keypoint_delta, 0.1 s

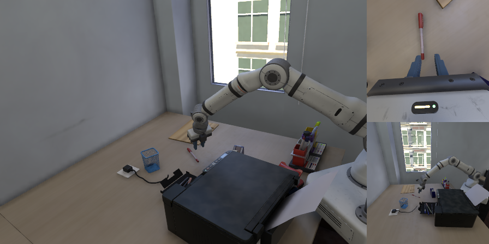R 14 693 1177, -8 94 35, 92 -7 39, 30. Base. Camera 785, -4 43 90, 100 9 0

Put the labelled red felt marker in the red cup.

R491533505488497496489504494 B500500500
